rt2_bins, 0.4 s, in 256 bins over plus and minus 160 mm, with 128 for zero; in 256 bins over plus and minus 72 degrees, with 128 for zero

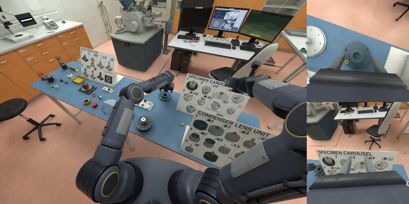R 564 -381 330, 81 -14 -57, -17 -99 0, 40. L 715 -31 78, 37 -2 -93, -6 -100 0, 80. Base. Camera 50 7 726, 63 7 -77, 11 -99 0

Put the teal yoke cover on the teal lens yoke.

0 128 128 128 128 128 128 161 130 129 105 128 127 128 69 128 128 128
